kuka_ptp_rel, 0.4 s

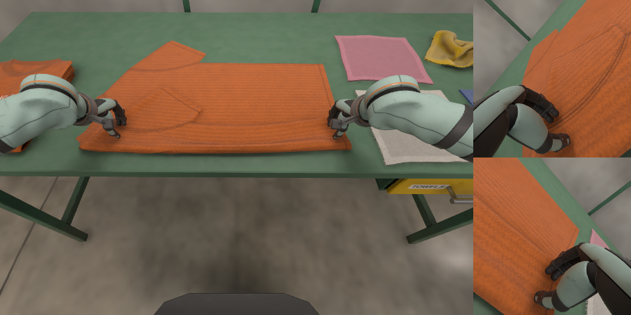R joints 57 67 -50 111 68 -81 84, 558 -247 845, 0 0 -100, 100 -1 0, 28, tips 12 19 105, 18 60 105, 3 59 105. L joints 48 70 -39 108 70 -77 71, 560 298 845, 0 0 -100, -100 1 0, 28, tips 13 -19 105, 18 -60 105, 4 -59 105. Torso joints 186. Base. Head 0 45. Camera 176 0 1291, 55 0 -83, 0 -100 0

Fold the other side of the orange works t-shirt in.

R: PTP_REL {A1 -0.57, A2 -0.18, A3 -0.17, A4 0.01, A5 -0.85, A6 0.45, A7 0.09}
R: GRIP(27.8)
L: PTP_REL {A1 -0.55, A2 -0.22, A3 -0.13, A4 -0.11, A5 -0.79, A6 0.57, A7 -0.09}
